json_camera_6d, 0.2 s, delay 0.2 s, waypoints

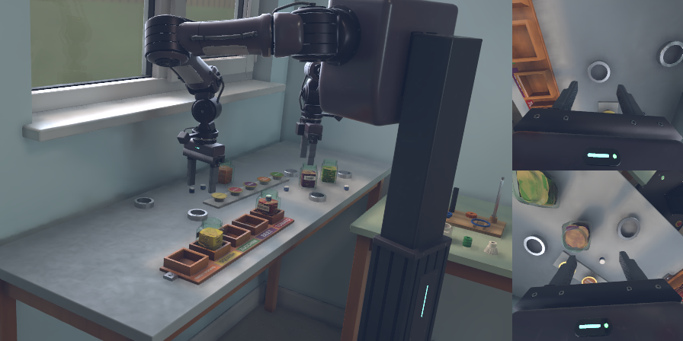R 164 -41 1855, -9 95 29, 19 31 -93, 74. L -148 38 1554, -9 95 29, -78 -25 58, 68. Base. Camera 1421, 9 -95 -29
{"right": {"position": [0.164, -0.041, 1.855], "rotation": [0.977, 0.030, 0.213, 0.194, 0.307, -0.932], "gripper": 0.074}, "left": {"position": [-0.148, 0.038, 1.554], "rotation": [-0.625, 0.168, -0.763, -0.775, -0.249, 0.580], "gripper": 0.068}, "base": [0.000, 0.000, 0.000]}

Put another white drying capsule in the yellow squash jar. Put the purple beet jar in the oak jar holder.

{"right": {"position": [0.179, -0.046, 1.892], "rotation": [0.992, 0.063, 0.111, 0.087, 0.300, -0.950], "gripper": 0.074}, "left": {"position": [-0.161, 0.034, 1.610], "rotation": [-0.597, 0.179, -0.782, -0.797, -0.246, 0.551], "gripper": 0.068}, "base": [-0.001, 0.000, 0.000]}
